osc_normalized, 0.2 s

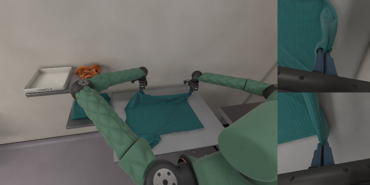R 844 -278 118, 0 0 -100, 100 4 0, 3. L 828 213 192, 0 0 -100, 100 -6 0, 4. Base. Camera -29 343 966, 73 -9 -67, -11 -99 2

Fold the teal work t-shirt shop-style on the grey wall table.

[-0.066, -0.004, -0.042, 0.000, 0.000, 0.000, 0.97, -0.108, -0.004, -0.097, -0.001, 0.006, -0.065, 0.96, 0.000, 0.000, 0.000]
